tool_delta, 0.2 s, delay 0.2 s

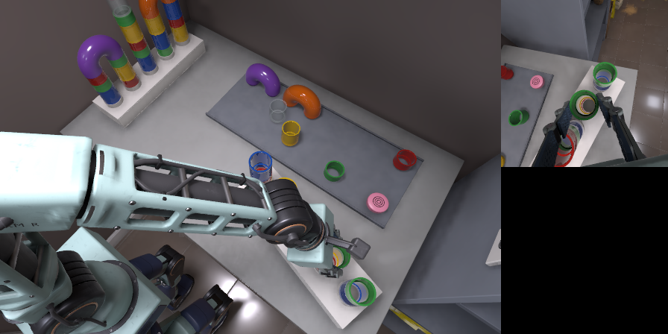R 143 634 97, 43 90 -6, -14 0 -99, 52. Base. Camera 827, -4 90 43, 100 5 0

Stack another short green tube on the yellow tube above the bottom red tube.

R499500502500500500517
